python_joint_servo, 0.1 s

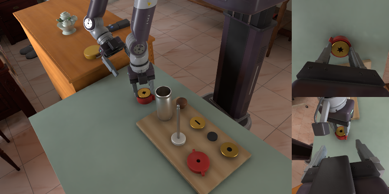R joints 0 79 10 59 -123 -63 35, 506 -23 890, -19 75 -64, 97 24 -1, 94. L joints -14 72 9 79 1 19 85, 486 83 822, 0 0 -100, -95 31 0, 54. Torso joints 829. Base. Camera 739 698 1452, -27 -65 -71, -87 48 -11
right.servo_j([0.001, 1.387, 0.176, 1.033, -2.153, -1.102, 0.607])
right.gripper.move(0.094)
left.servo_j([-0.242, 1.259, 0.161, 1.384, 0.011, 0.331, 1.483])
left.gripper.move(0.054)
torso.move(0.829)
base.move(0.000, 0.000, 0.000)

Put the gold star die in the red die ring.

left.servo_j([-0.241, 1.260, 0.160, 1.382, 0.011, 0.334, 1.481])
left.gripper.move(0.063)
